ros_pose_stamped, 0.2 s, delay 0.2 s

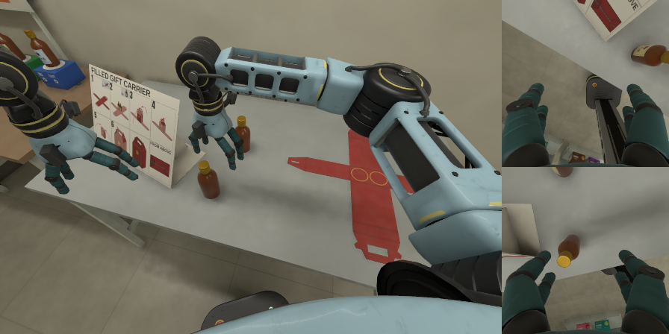R 479 -24 1010, -1 -1 -100, -70 -71 1, 95, tips 19 -56 132, 19 55 133, -19 55 133, -19 -55 133. L 443 230 1047, 0 0 -100, 0 -100 0, 112, tips 19 66 131, 19 -66 131, -19 -66 131, -19 66 131. Base. Camera 127 -18 1391, 59 -16 -79, -25 -97 0
right_pose: {position: {x: 0.4790, y: -0.0242, z: 1.0100}, orientation: {x: 0.926, y: -0.378, z: -0.003, w: 0.004}}
right_gripper: {position: 0.0953}
right_thumb: {thumb_x: 0.0186, thumb_y: -0.0562, thumb_z: 0.1321}
right_index: {index_x: 0.0186, index_y: 0.0553, index_z: 0.1326}
right_middle: {middle_x: -0.0186, middle_y: 0.0553, middle_z: 0.1326}
right_ring: {ring_x: -0.0186, ring_y: -0.0553, ring_z: 0.1326}
left_pose: {position: {x: 0.4427, y: 0.2299, z: 1.0473}, orientation: {x: -1.000, y: 0.000, z: 0.001, w: 0.001}}
left_gripper: {position: 0.1117}
left_thumb: {thumb_x: 0.0186, thumb_y: 0.0661, thumb_z: 0.1310}
left_index: {index_x: 0.0186, index_y: -0.0661, index_z: 0.1311}
left_middle: {middle_x: -0.0186, middle_y: -0.0661, middle_z: 0.1311}
left_ring: {ring_x: -0.0186, ring_y: 0.0661, ring_z: 0.1310}
base: {forward: 0.0000, left: 0.0000, turn_left: 0.000}

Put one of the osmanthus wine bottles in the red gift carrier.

right_pose: {position: {x: 0.4964, y: 0.0226, z: 0.9864}, orientation: {x: 0.926, y: -0.379, z: 0.000, w: 0.000}}
right_gripper: {position: 0.0995}
right_thumb: {thumb_x: 0.0186, thumb_y: -0.0572, thumb_z: 0.1311}
right_index: {index_x: 0.0186, index_y: 0.0573, index_z: 0.1316}
right_middle: {middle_x: -0.0186, middle_y: 0.0573, middle_z: 0.1316}
right_ring: {ring_x: -0.0186, ring_y: -0.0573, ring_z: 0.1316}
left_pose: {position: {x: 0.4426, y: 0.2304, z: 1.0472}, orientation: {x: -1.000, y: 0.000, z: 0.001, w: 0.001}}
base: {forward: -0.0001, left: 0.0001, turn_left: 0.000}
